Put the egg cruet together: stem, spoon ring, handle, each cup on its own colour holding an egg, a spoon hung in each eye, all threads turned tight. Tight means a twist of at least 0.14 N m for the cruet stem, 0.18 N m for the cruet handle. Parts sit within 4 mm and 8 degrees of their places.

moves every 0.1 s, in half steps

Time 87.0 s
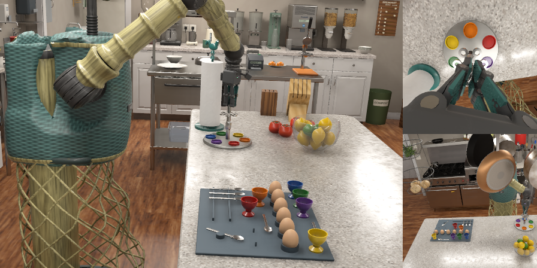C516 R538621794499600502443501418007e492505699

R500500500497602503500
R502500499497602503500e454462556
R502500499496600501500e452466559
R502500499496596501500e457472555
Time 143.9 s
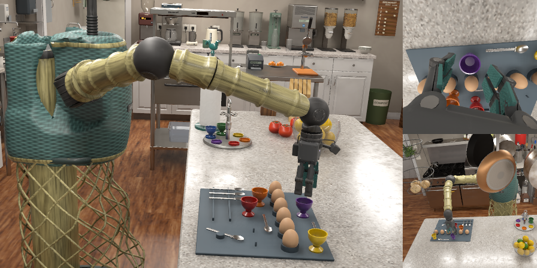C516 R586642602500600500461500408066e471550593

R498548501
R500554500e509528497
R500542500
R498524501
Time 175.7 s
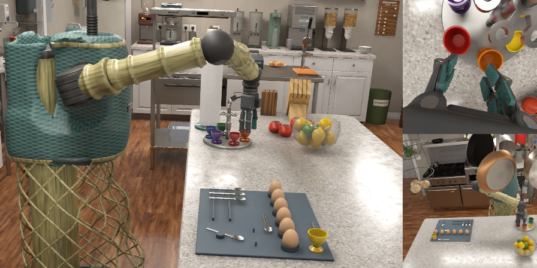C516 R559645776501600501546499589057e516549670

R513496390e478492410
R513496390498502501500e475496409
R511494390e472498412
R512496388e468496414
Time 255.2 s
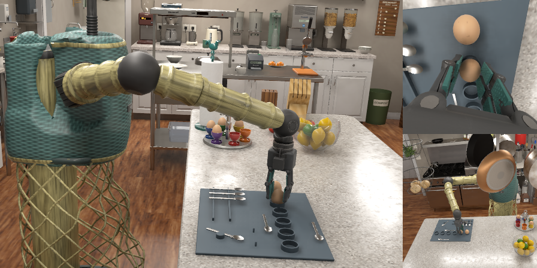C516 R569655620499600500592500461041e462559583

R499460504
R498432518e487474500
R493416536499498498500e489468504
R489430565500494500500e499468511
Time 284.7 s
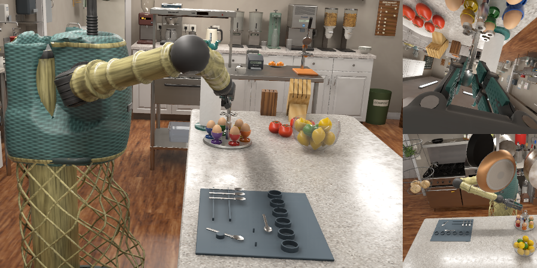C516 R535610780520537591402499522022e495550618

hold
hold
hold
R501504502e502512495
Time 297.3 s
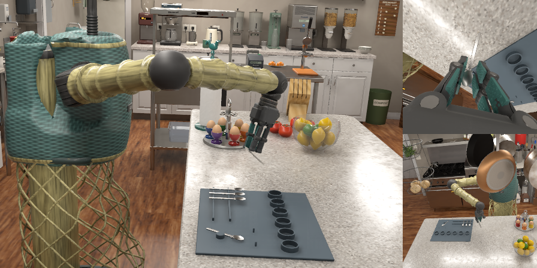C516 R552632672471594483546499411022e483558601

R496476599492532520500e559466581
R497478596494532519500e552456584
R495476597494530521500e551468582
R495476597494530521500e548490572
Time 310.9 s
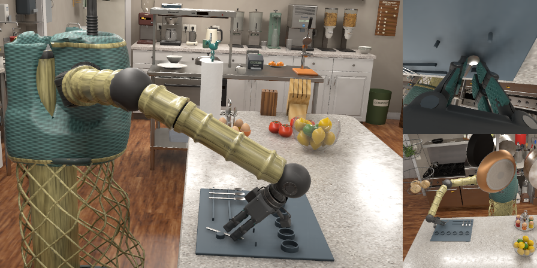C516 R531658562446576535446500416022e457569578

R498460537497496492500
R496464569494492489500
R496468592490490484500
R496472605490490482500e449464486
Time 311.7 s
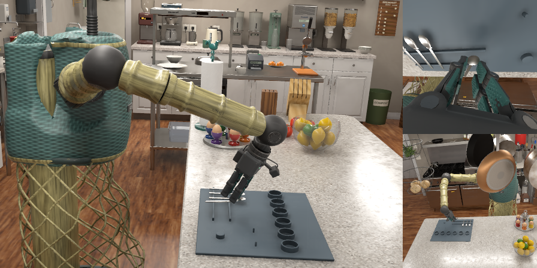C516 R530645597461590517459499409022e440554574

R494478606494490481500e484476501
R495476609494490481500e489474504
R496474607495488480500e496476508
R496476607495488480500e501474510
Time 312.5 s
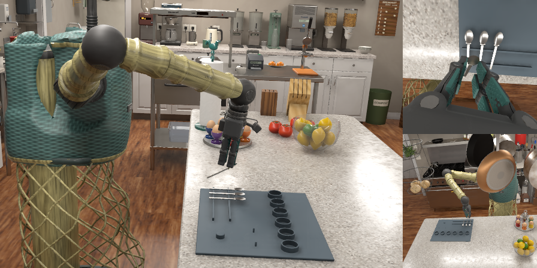C516 R528636643488599502475499403022e440541579

R497476609497488480500e527464529
R497476609497488480500e531462534
R496476607497488480500e534460539
R496476607499488479500e536460543
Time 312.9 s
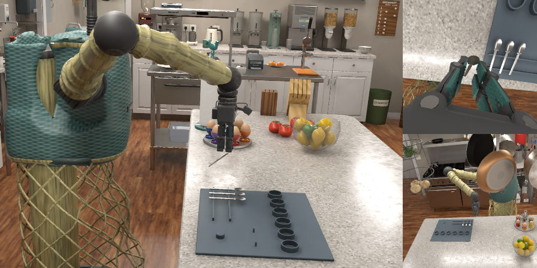C516 R527631666503600498484499401022e447532586

R497476609499488479500e536456545
R497478609499488479500e541456552
R496478607499488479500e540456556
R496476607501488478500e540456562
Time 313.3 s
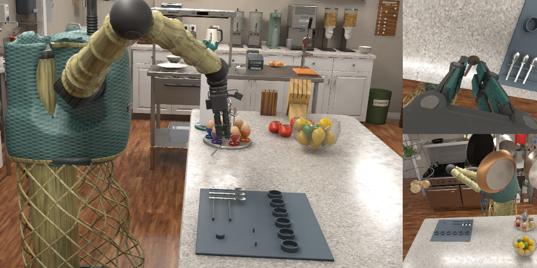C516 R526626689519598498493499400022e456522598

R497476609501486478500e542456568
R499476608501486478500e542456572
R499476608501488478500e541458577
R498476611501488478500e541460581
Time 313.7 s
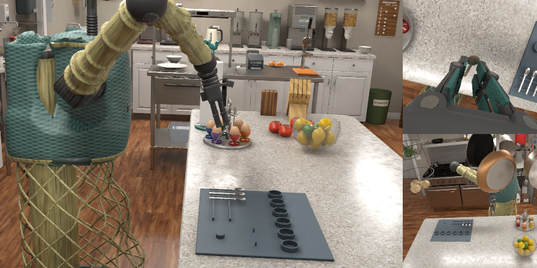C516 R526621710532595500501499400022e465512614

R497476609501488478500e539462584
R498476611503488478500e536464587
R498476611504486480500e534468588
R497476609504486480500e532472588
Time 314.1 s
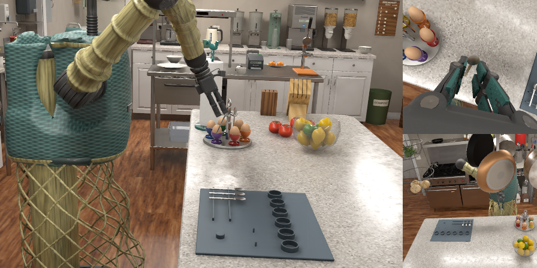C516 R525615736548588504511499401022e472504633

R500476610505488477500e531474591
R499476608505488477500e527480590
R497476609506488479500e525482591
R498474611506486479500e523486592
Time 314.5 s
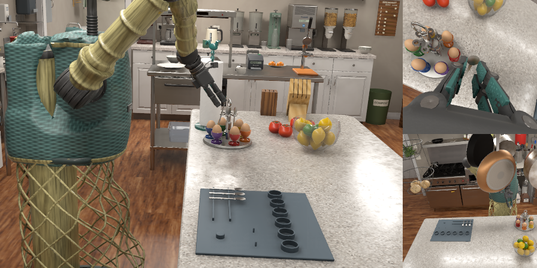C516 R524610759561579511519499402022e478499653

R500474610506486479500e522490590
R499476608506488479500e520494588
R498482598506490481500
R498490585507490483500
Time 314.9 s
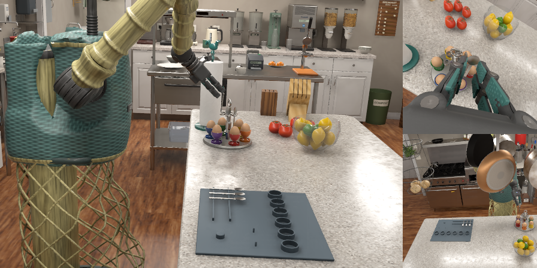C516 R523606781570569520528499404022e482497672

R500504555504492488500
R500520525
R503516508
R503506501502500499500
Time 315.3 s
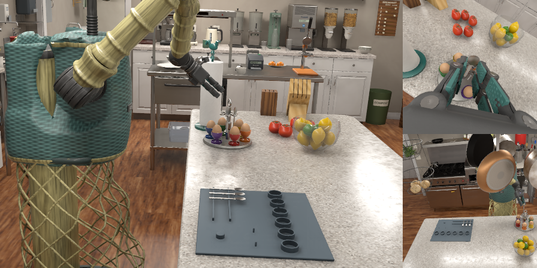C516 R523608789573565523531499405022e485498680

hold
hold
hold
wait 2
R499502498
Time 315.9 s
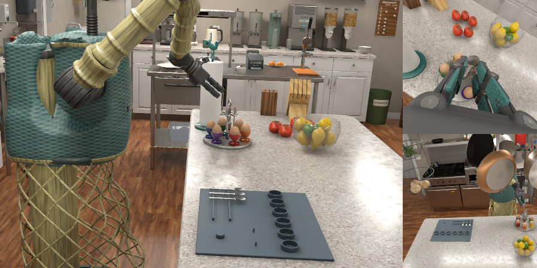C516 R523608789573564524531500405022e485499680

hold
R502500499
hold
hold
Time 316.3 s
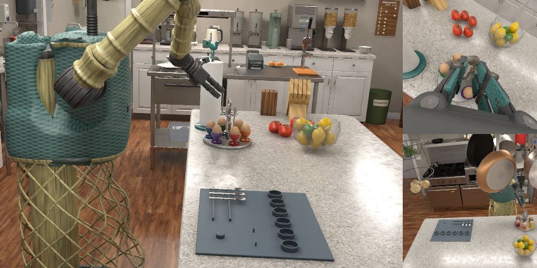C516 R523608789573564524531500405022e485499679

R501500504500504500500
R502500506500508500500
R502502506
R501504504
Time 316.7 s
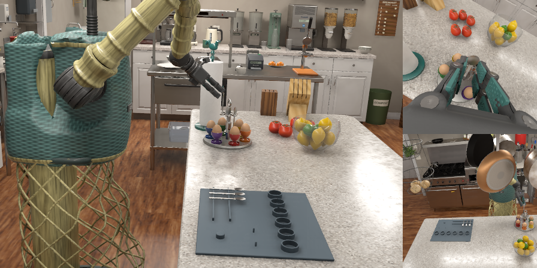C516 R523608790574564521528500404022e485499682

R500504500
R500506500
R500510500
R500512500
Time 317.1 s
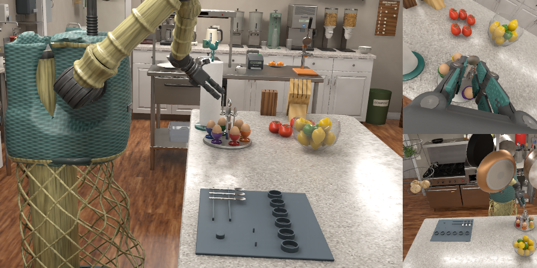C516 R524610790574564521528500404022e486500683

R500508500
hold
hold
hold
hold
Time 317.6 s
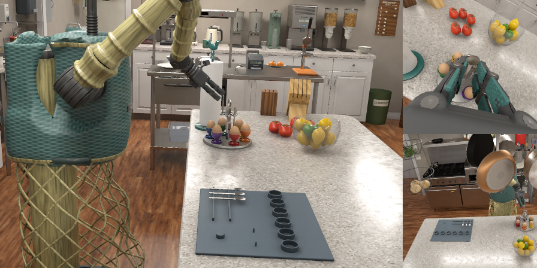C516 R524611790574564521528500404022e487500683

R498524501
R498550501
R501572502
R500580500
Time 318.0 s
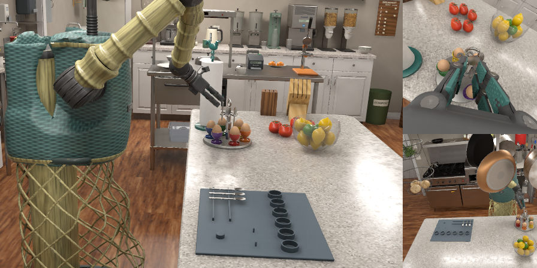C516 R524620790574564521528500404022e492505687

R498566501
R497542499
R497518499
hold
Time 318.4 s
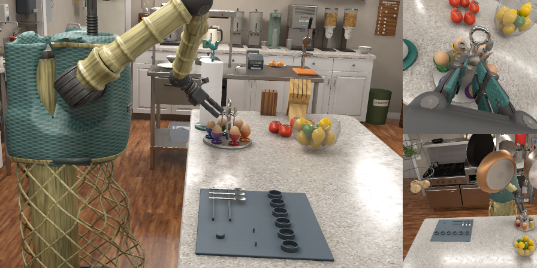C516 R523631790574564521528500404022e497512691

R500500500
hold
R500500500500500500510
R500500500500500500507
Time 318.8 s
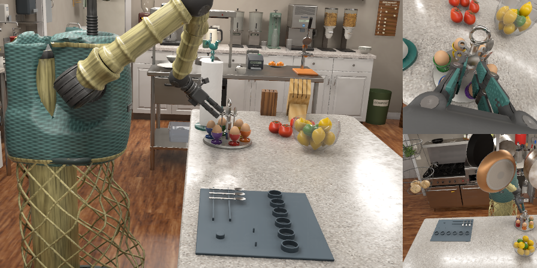C516 R524631790574564521528500404022e497512691

hold
hold
hold
hold
R493482498
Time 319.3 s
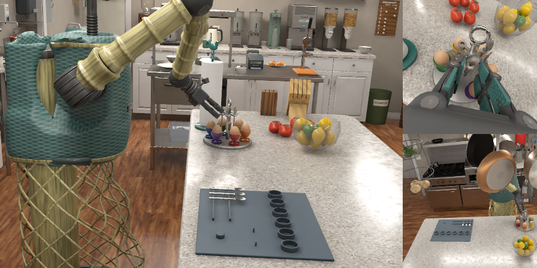C516 R523631789573564521528500404029e497512691

R487464494
R481450477
R479446457e467464440
R484464427
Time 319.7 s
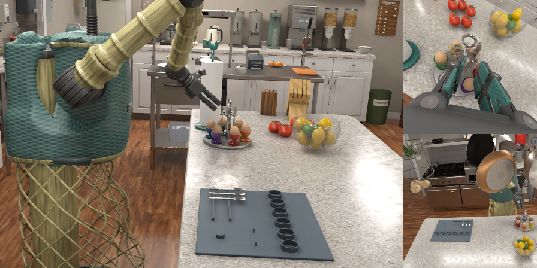C516 R519620783574564521528500404029e491505683

R488484403
R491498393
R490500398
R492500422
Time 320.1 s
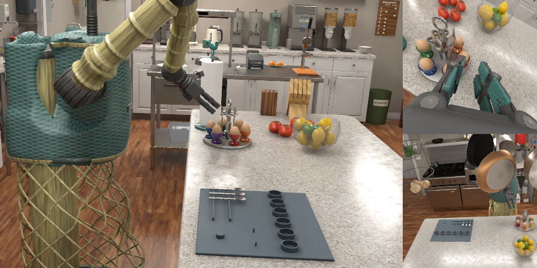C516 R517619761574564522528500404029e486503661

R496500451
R499502477
hold
hold
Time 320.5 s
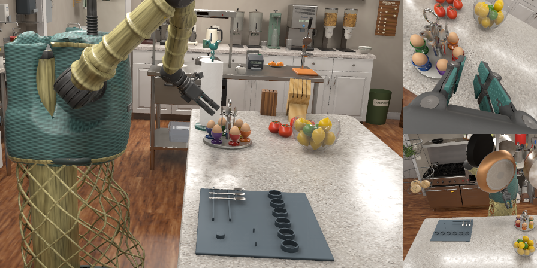C516 R517620756574564521528500404029e483503654

hold
B500500501
B500500510
B500500527
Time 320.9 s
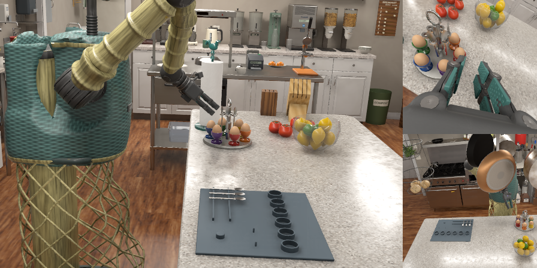C516 R516619758573564523530500405029e484503655

R501500504 B500500545
R502500506 B500500556
B500500559
B500500555
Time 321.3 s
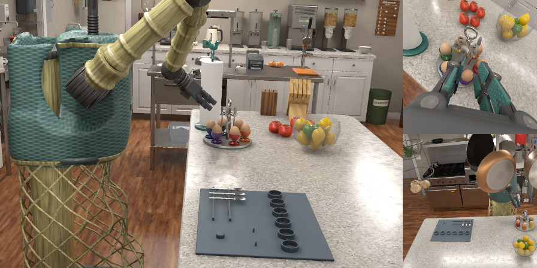C516 R513620780568564534545500411029e497503672

B500500544
B500500526
hold
R499498496
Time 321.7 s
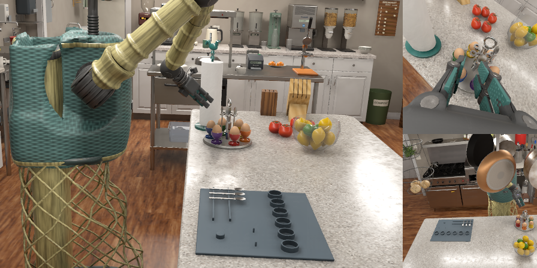C516 R511619789566564538551500414029e503503682

hold
R500500500
hold
hold
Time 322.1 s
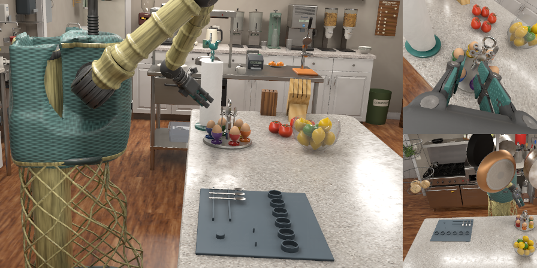C516 R511619788566564539551500414029e503503681

hold
R499484498
R502472493499500503500
R504476469494502508500
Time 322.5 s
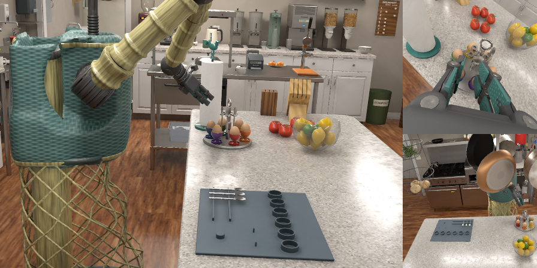C516 R511616787565566538550500414029e501501679

R508490444491506516500
R515504419489508523500
R517514401484510529500
R517516395483510531500
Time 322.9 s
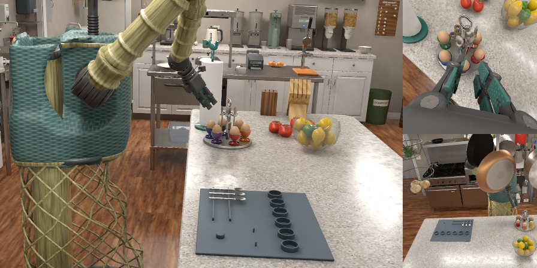C516 R514617768554579527545500411029e493498661

R517516395486510532500e461506404
R519518394486512532500e467518404
R519518394484512533500e471526410
R519518394484510533500e476534411
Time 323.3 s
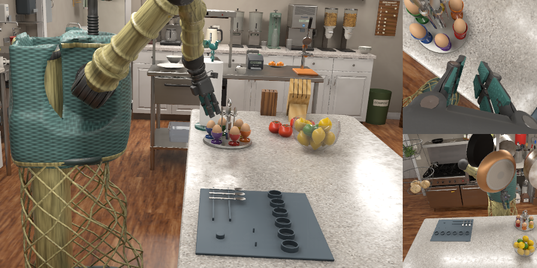C516 R518621745535592515538501407029e485501640

R517518395486510532500e478542412
R517518395486510532500e482546417
R519518394486512532500e485550425
R519518394486512532500e485550431
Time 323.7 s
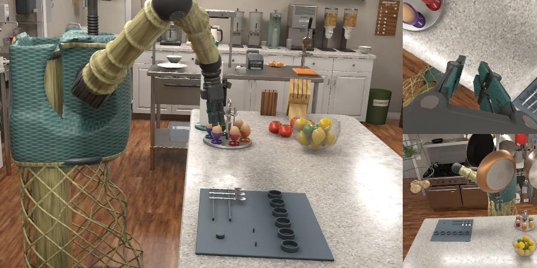C516 R522625722513599505531501405029e481512620

R517518395488510534500e483548438
R517518395488510534500e486546446
R517518395488510534500e489542455
R517518395488510534500e491540461
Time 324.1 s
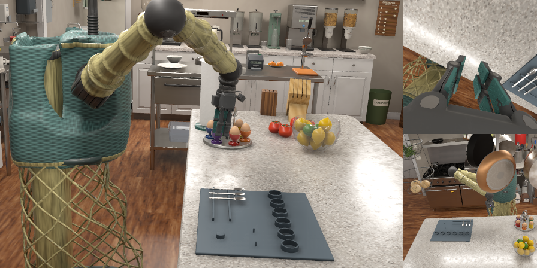C516 R525629699488599499523501403029e477523607

R519516394488510534500e493538467
R519516394489510536500e497536472
R517516395491510535500e499532477
R517516395491510535500e502530482
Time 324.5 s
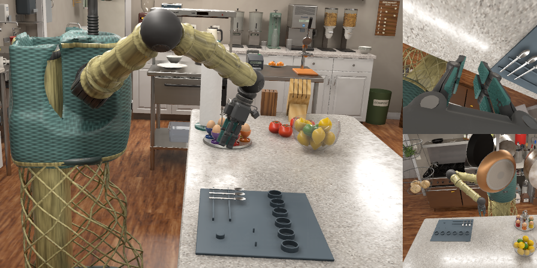C516 R529632676463593496516502401029e475531599

R519516394491510535500e506526487
R519516394493508534500e512528492
R518516392493508534500e515528495
R519516394493510536500e521528499
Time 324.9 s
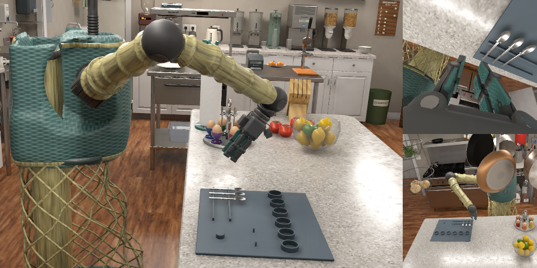C516 R533636653440580496508501400029e476538596

R517516395493510536500e527530504
R517516397495508535500e534510520
R517516397497508535500e550486546
R517514408496508531500e559476562
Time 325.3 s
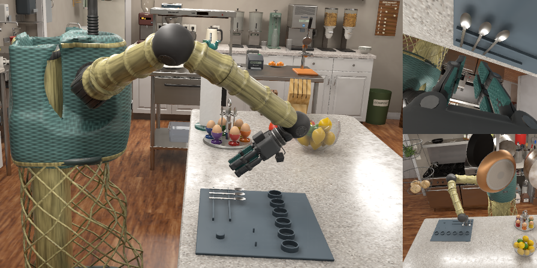C516 R537639631421562501500502400029e483541600

R514516423496506527500e560482564
R508522451497502516500e553490556
R505528477496500508500e541494545
R502518493e525494530
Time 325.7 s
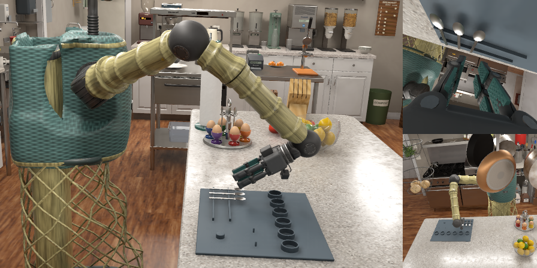C516 R539645622415553503497501400029e494539611

hold
hold
hold
hold
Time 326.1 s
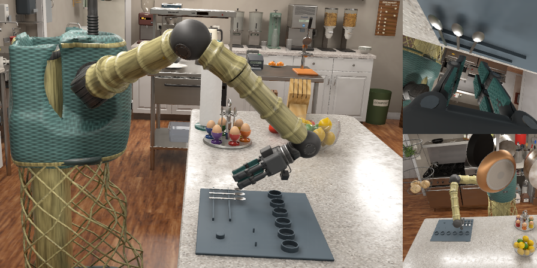C516 R539645622415553502497500400029e495538612

hold
hold
R499498503
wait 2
R501512502
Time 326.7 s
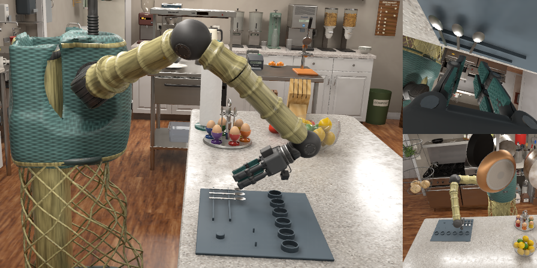C516 R539645622415553502497500400029e495538613

R503526503
R503540503
R501546502
R498538501
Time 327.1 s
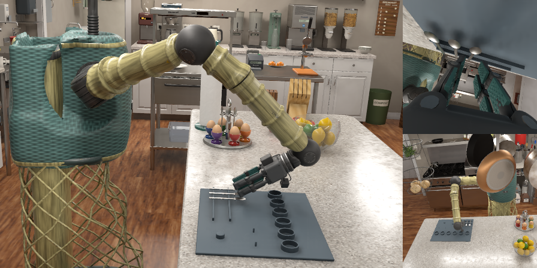C516 R539653622415553502497500400029e499542614

R498524501
R501510502
hold
hold
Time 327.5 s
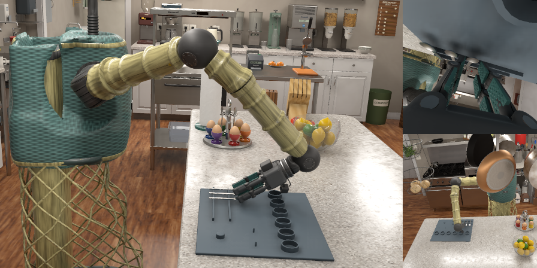C516 R539656622415553502497500400029e500544614

R498498501500500500484
Re496504493
hold
R499500503
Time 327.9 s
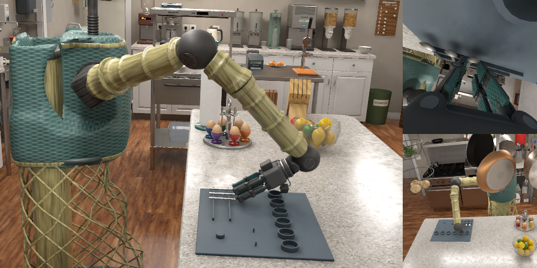C516 R539656622415553502497500400021e500545614

hold
hold
hold
R499482503
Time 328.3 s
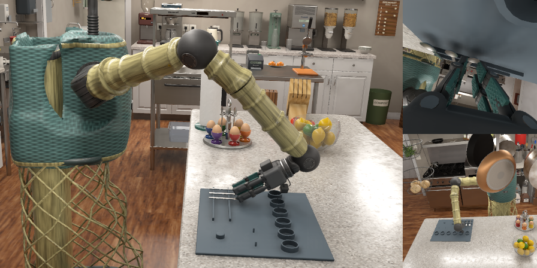C516 R539656622415553502497500400021e500545614

R501466508499496498500
R505462528499484492500
R509466550502472487500
R515468573502458482500e499448534
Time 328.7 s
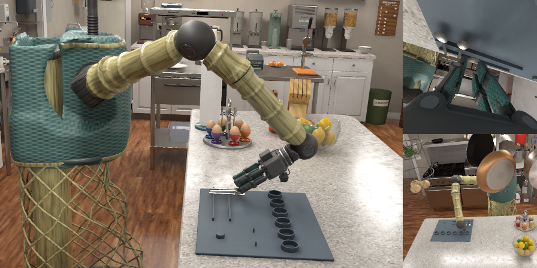C516 R540650628418557493509500400021e498537617

R516470590505448477500e499446540
R519472599509444476500e498444543
R519472599511444475500e495448540
R519472599513444476500e491452535
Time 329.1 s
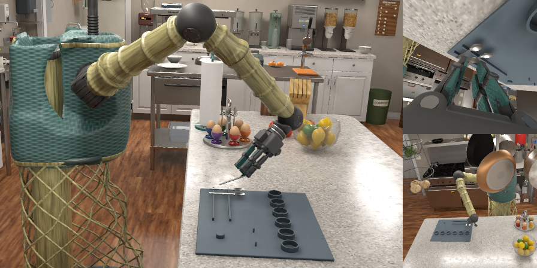C516 R544644648438571466548500412021e498526626

R519472599516444480500e490458531
R520472601519444481500e489462525
R520472601521444482500e489470518
R520472601522444484500e487476511
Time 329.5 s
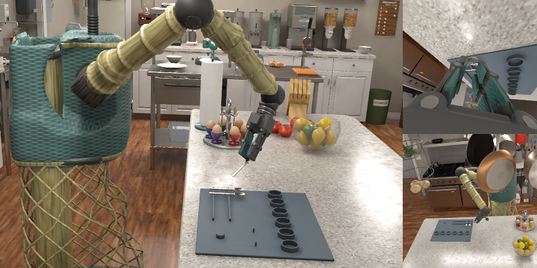C516 R549638670467583455581500441021e496517632

R519472599523444488500e489484506
R520472601526444491500e492490501
R520472601527444493500e495496498
R520472603528444495500e498502494
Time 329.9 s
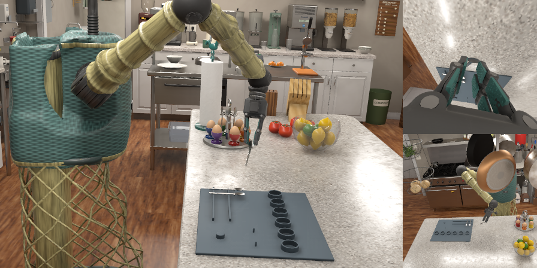C516 R553632692492592462598500480021e495514634

R520474601528444497500e504510492
R520474601528444501500e509518490
R520474601528444503500e516524492
R520472601528444507500e522528497
